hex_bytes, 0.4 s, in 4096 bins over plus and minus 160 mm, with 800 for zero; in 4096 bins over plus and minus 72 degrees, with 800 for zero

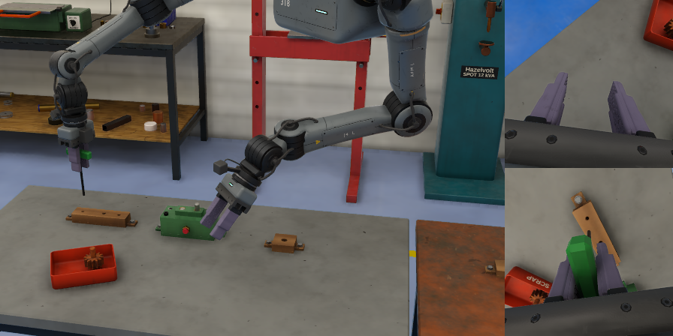R -485 795 1791, 1 100 -1, 49 0 87, 22. L -96 789 1420, -57 77 -27, -42 0 91, 52. Base. Camera 971, 0 41 91, 100 0 0

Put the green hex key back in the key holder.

86A7E395B803803640FEC80080080080080080072F800800800
